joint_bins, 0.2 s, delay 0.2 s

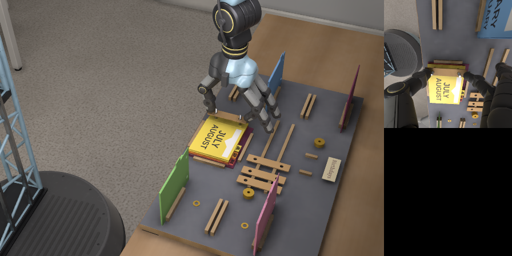R joints -18 71 -10 101 44 13 -23, 647 91 75, -1 -1 -100, 99 -12 -1, 76, tips 0 -52 176, 30 111 167, 0 47 175, -30 111 167. Torso joints 851. Camera 867 -978 1002, -21 71 -67, 96 28 -1

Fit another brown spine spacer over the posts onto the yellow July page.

128 129 128 128 128 128 128 128 128 124 128 128 128 128 128 131 130 128 128 128 128
